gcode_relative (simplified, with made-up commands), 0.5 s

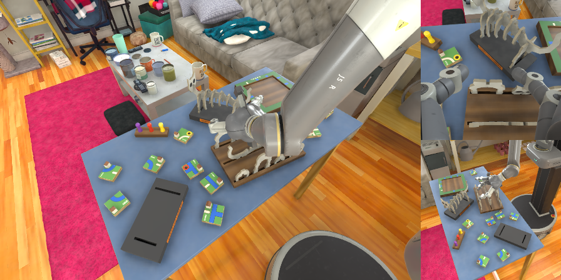R 647 182 170, 82 -10 -57, -12 -99 1, 66, tips 0 -46 176, 30 123 158, 0 43 178, -30 123 158. Camera 255 455 638, 56 -29 -77, -50 -86 -4

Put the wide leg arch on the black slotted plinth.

G91 G1 X3.4 Y1.8 Z-25.2 A0.0 B0.0 C-0.5 S66.1
